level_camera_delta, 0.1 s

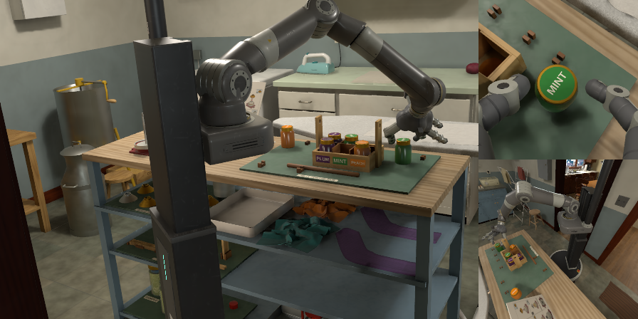R 528 543 1761, -2 71 71, 100 -1 4, 62, tips 0 -44 176, 30 125 157, 0 41 178, -30 125 157. Base. Camera 645, -2 31 95, 100 8 0

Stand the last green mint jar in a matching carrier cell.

R500507504500500500501t500500500i500500501m500500500r500500500 B500500500
